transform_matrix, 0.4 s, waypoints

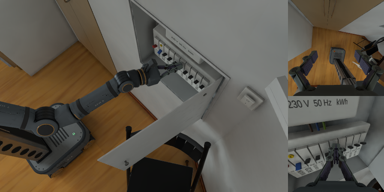R 741 -548 1091, 91 -33 -23, -36 -93 -7, 0. L 392 342 1329, 31 -16 -94, 16 -96 21, 106. Camera 388 -830 1917, 19 32 -93, 73 -67 -8
right matrix: 0.190 -0.357 0.914 0.741 -0.141 -0.932 -0.335 -0.548 0.972 -0.066 -0.228 1.091; gripper: 0.000
left matrix: 0.938 0.164 0.306 0.392 0.220 -0.963 -0.157 0.342 0.269 0.214 -0.939 1.329; gripper: 0.106

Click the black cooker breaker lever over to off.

right matrix: 0.190 -0.358 0.914 0.739 -0.142 -0.931 -0.335 -0.547 0.972 -0.066 -0.227 1.070
left matrix: 0.937 0.164 0.307 0.392 0.220 -0.963 -0.157 0.342 0.270 0.215 -0.939 1.329
